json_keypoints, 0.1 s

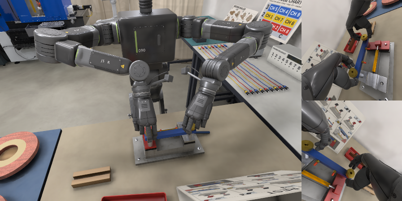R 500 -76 164, 0 -1 -100, 100 -1 0, 38, tips 15 20 124, 24 73 125, 7 74 125, -10 41 65, -21 38 58. L 498 84 163, 0 1 -100, -71 71 1, 38, tips 15 -20 125, 24 -73 126, 6 -73 126, -10 -41 64, -22 -39 59. Base. Camera 895 -127 638, -77 11 -63, 17 98 -3
{"right": {"points": [500.1, -75.1, 284.0, 470.9, -75.6, 164.0, 528.7, -76.1, 163.9], "thumb": [14.6, 20.3, 124.2], "index": [23.7, 72.8, 125.2], "middle": [6.5, 73.5, 125.4], "ring": [-9.8, 40.7, 64.7], "little": [-21.2, 38.4, 58.2]}, "left": {"points": [498.8, 83.2, 282.7, 477.9, 104.6, 162.9, 518.8, 63.4, 162.5], "thumb": [15.2, -19.9, 124.7], "index": [23.7, -73.0, 125.5], "middle": [6.4, -73.1, 125.5], "ring": [-10.3, -40.7, 63.9], "little": [-21.6, -39.4, 59.0]}, "base": [0.0, 0.0, 0.000]}

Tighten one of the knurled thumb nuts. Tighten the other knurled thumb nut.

{"right": {"points": [500.2, -76.5, 282.9, 472.9, -86.2, 163.0, 526.9, -66.4, 162.8], "thumb": [14.7, 20.2, 124.2], "middle": [6.6, 73.6, 125.3], "ring": [-9.9, 40.6, 64.9], "little": [-21.1, 38.3, 58.4]}, "left": {"points": [499.2, 83.9, 282.5, 471.8, 96.0, 162.8, 525.0, 72.7, 162.3], "thumb": [15.3, -19.3, 124.7], "index": [23.6, -73.1, 125.5], "ring": [-10.4, -40.7, 65.1], "little": [-20.8, -39.2, 58.9]}, "base": [-0.1, 0.0, 0.000]}
